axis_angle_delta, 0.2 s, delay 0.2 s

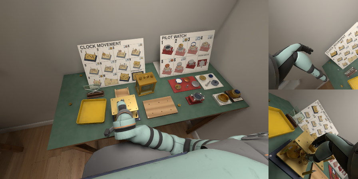R 325 -9 130, 26 -9 -96, 97 3 26, 28, tips 13 19 104, 17 59 105, 3 60 106. L 536 195 565, 0 0 -100, -100 0 0, 81, tips 13 10 103, 18 -89 104, 3 -90 105. Base. Head -12 53. Camera 74 -14 652, 57 -12 -81, -21 -98 0

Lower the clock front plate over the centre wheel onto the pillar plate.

right position: -0.7 0.0 -0.9; rotation: -0.67 -0.68 -0.28 0.1; gripper: 1.3; thumb: 0.3 3.1 -1.1; index: 0.0 -2.0 -0.7; middle: 0.1 -1.2 -0.5
left position: 0.0 0.0 0.0; rotation: 0.97 0.25 -0.02 0.1
base: 0.0 0.0 0.0
